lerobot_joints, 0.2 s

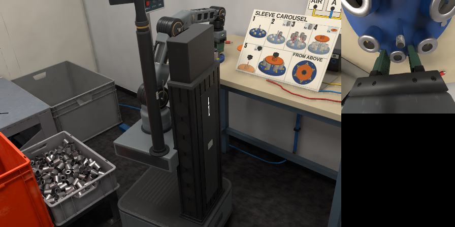R joints 103 22 77 0 81 -161, -49 -479 902, 0 0 -100, 85 -52 0, 43. Torso joints 266. Base. Camera -794 1132 1543, 49 -72 -50, -85 -51 -9
{"j1.pos": 102.8, "j2.pos": 22.3, "j3.pos": 76.5, "j4.pos": 0.0, "j5.pos": 81.0, "j6.pos": -161.4, "grip.pos": 45, "t1.pos": 265.9, "forward.pos": 0.0, "left.pos": 0.0, "turn_left.pos": 0.0}

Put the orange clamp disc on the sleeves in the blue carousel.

{"j1.pos": 102.8, "j2.pos": 22.3, "j3.pos": 76.4, "j4.pos": 0.0, "j5.pos": 81.2, "j6.pos": -161.4, "grip.pos": 51, "t1.pos": 266.0, "forward.pos": 0.0, "left.pos": -0.1, "turn_left.pos": 0.0}
